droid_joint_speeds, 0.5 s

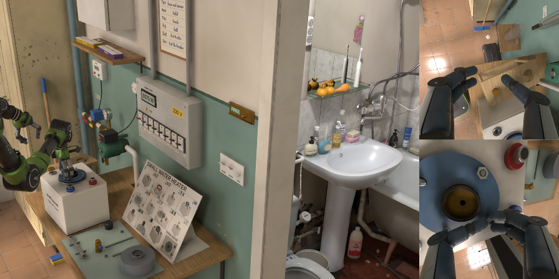R joints -35 23 82 14 -90 138, 512 67 226, -7 -33 -94, -19 -92 34, 2, tips 0 -10 129, 12 8 131, -12 9 131. L joints 33 6 111 37 -75 121, 550 439 297, 31 14 -94, 87 -44 22, 42, tips 0 30 146, 12 -28 146, -12 -29 147. Torso joints 816. Base. Camera -408 -1610 1207, 68 62 -40, 67 -74 1

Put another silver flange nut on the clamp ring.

[0.00, 0.00, 0.00, 0.00, 0.00, 0.00, 0.89, 0.000, -0.010, 0.002, 0.000, 0.010, 0.000, 0.000, 0.010, 0.000, 0.00, 0.00, 0.00, 0.00, 0.00, 0.00, 0.67, 0.000, 0.000, 0.000, 0.000, 0.000, 0.000, 0.000, 0.000, 0.000, 0.000, 0.000, 0.000, 0.000]
